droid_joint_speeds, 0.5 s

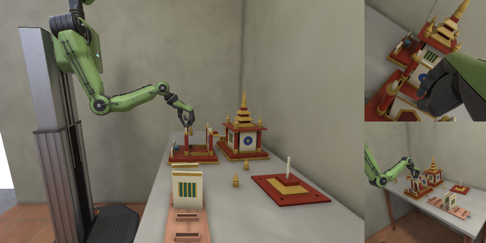R joints 13 1 97 -70 10, 566 -163 174, 6 7 -100, 99 -14 5, 2, tips 15 38 124, 23 55 125, 6 55 125, -10 40 66. Torso joints 857. Base. Camera 414 -991 354, 15 97 -19, 99 -16 -3

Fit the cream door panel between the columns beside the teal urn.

[-0.02, 0.01, -0.02, 0.03, 0.00, 0.97, 0.000, 0.000, 0.000, 0.000, 0.000, 0.000, 0.000, 0.000, 0.000, 0.000, 0.000, 0.000, 0.000, 0.000, 0.000, 0.000]
